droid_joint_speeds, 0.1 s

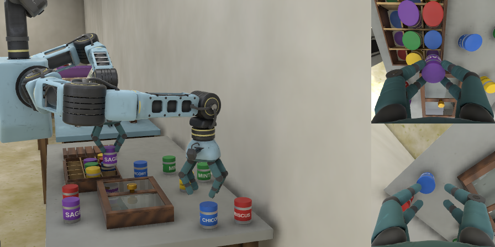R joints 111 90 -116 97 90 -85 -122, 403 -500 97, 0 1 -100, -64 77 1, 42, tips 19 -30 131, 19 29 131, -19 29 131, -19 -29 131. L joints 110 1 -103 108 -74 72 90, 296 -81 133, 0 0 -100, 98 -21 0, 26, tips 19 22 130, 19 -21 131, -19 -21 130, -19 22 130. Torso joints 682. Base. Camera -191 -1530 502, 46 87 -19, 88 -47 -1

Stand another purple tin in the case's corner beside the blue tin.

[-0.04, -0.01, 0.01, -0.03, 0.01, 0.03, -0.02, 0.62, 0.000, 0.000, 0.000, 0.000, 0.000, 0.000, 0.000, 0.000, 0.000, 0.000, 0.000, 0.000, 0.00, 0.00, 0.00, 0.00, 0.00, 0.00, 0.00, 0.90, 0.000, 0.000, 0.000, 0.000, 0.000, 0.000, 0.000, 0.000, 0.000, 0.000, 0.000, 0.000, 0.000, 0.000, 0.000, 0.00]
